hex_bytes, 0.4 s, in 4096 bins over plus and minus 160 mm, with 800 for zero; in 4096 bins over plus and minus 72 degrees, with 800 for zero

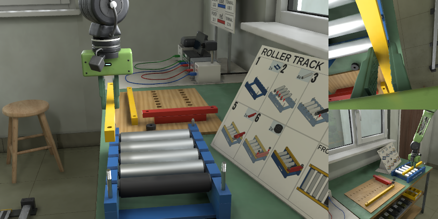R -132 289 852, 0 100 0, -99 0 -12, 18. Base. Camera 434, -1 32 95, 100 2 0

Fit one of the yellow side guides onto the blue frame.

C057F983E8017F980DFFF800800800
